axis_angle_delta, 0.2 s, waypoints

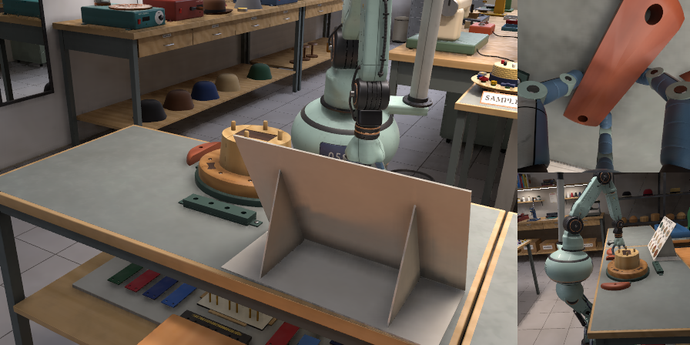R 321 40 22, 0 0 -100, 37 93 0, 69, tips 0 -36 148, 38 25 148, -38 26 147. Base. Camera 1563 -50 591, -91 -12 -39, -14 99 2

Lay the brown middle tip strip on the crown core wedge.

position: 0.0 0.0 -0.1; gripper: 5.4; thumb: 0.0 2.3 -0.8; index: -0.9 -1.9 -0.3; middle: 0.9 -2.0 -0.3
base: 0.0 0.0 0.0
